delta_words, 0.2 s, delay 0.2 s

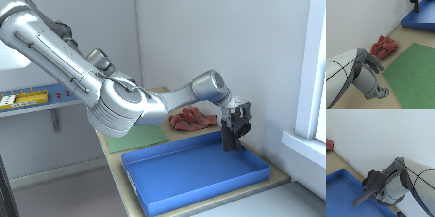R 230 439 906, 13 99 9, 83 -16 53, 11, tips 16 32 134, 26 58 136, 7 61 135, -11 55 132. L -191 439 1242, 1 100 1, -99 1 -14, 50, tips 13 -17 134, 25 -84 135, 6 -84 136, -11 -84 131. Base. Camera 571, -2 37 93, 100 6 0

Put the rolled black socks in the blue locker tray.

R right 2 down 43 near 1 tipright 1 close 10t502517495i497490496m499496498r500497499 L down 5 near 1 tipaway 0 close 1t500501500i500499500m500500500r500501500
